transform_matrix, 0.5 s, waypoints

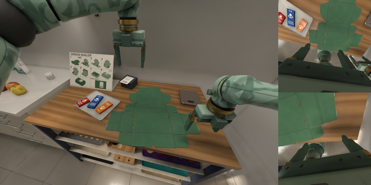R 408 -206 137, 0 1 -100, 13 -99 -1, 110. L 530 122 348, 0 0 -100, 0 -100 0, 92. Base. Head 11 39. Camera 152 15 503, 76 14 -63, 18 -98 0
right matrix: 0.992 0.127 0.003 0.408 0.127 -0.992 0.015 -0.206 0.005 -0.014 -1.000 0.137; gripper: 0.110
left matrix: 1.000 0.003 0.001 0.530 0.003 -1.000 0.001 0.122 0.001 -0.001 -1.000 0.348; gripper: 0.092
base: 0.000 0.000 0.000
head: 0.183 0.680

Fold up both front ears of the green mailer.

right matrix: 0.992 0.127 0.004 0.408 0.127 -0.992 0.014 -0.206 0.005 -0.014 -1.000 0.137
left matrix: 0.998 0.063 -0.004 0.454 0.063 -0.998 0.002 0.148 -0.004 -0.002 -1.000 0.253; gripper: 0.050
head: 0.180 0.680
